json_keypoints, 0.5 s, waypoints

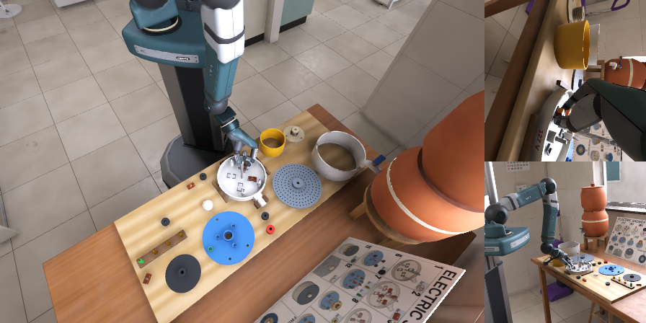R 329 343 39, 67 6 -74, -13 99 -3, 1, tips 16 35 125, 16 58 126, 6 44 67. Base. Camera 732 419 748, -51 -10 -86, -23 97 2
{"arm": {"points": [249.0, 336.1, 127.9, 330.4, 332.5, 39.1, 327.7, 353.8, 38.4], "thumb": [15.9, 34.6, 124.6], "index": [16.2, 57.8, 126.2], "middle": [6.3, 44.3, 67.3]}, "base": [0.0, 0.0, 0.000]}

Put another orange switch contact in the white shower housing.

{"arm": {"points": [251.1, 339.3, 126.8, 332.5, 336.2, 38.2, 330.0, 356.0, 37.4], "thumb": [17.0, 40.7, 122.6], "index": [17.2, 50.9, 124.2], "middle": [6.3, 44.3, 67.4]}}
